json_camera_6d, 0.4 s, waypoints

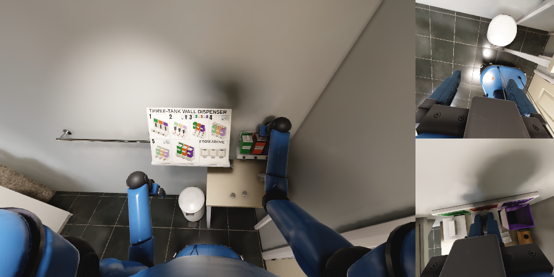R 323 -24 823, 2 15 99, 100 2 -2, 13. L -289 306 750, 1 60 80, 100 2 -2, 94. Base. Camera 926, 0 -68 -74
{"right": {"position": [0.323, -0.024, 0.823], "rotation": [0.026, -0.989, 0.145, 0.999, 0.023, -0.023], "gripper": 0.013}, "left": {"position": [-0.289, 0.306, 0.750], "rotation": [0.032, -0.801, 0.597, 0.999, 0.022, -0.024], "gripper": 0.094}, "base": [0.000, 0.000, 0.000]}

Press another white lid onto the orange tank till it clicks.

{"right": {"position": [0.322, 0.002, 0.842], "rotation": [0.030, -0.988, 0.153, 0.999, 0.028, -0.018], "gripper": 0.000}, "left": {"position": [-0.289, 0.305, 0.750], "rotation": [0.032, -0.801, 0.597, 0.999, 0.022, -0.024], "gripper": 0.094}, "base": [0.000, 0.000, 0.000]}
